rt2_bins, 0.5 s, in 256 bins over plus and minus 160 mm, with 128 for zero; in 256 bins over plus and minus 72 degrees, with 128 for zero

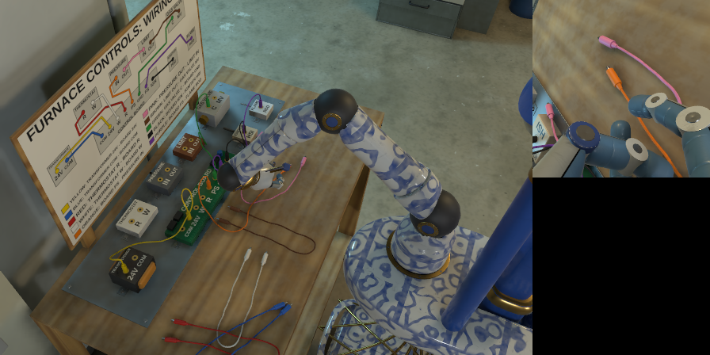R 504 -100 909, -15 -74 -66, -3 67 -74, 24, tips 0 28 102, 14 8 147, -14 7 146. Base. Camera 127 798 2071, 26 -58 -77, -91 -42 1

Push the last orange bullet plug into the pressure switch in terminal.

0 123 119 110 124 118 115 214 128 128 128 128 128 128 128 128 128 128 128 128
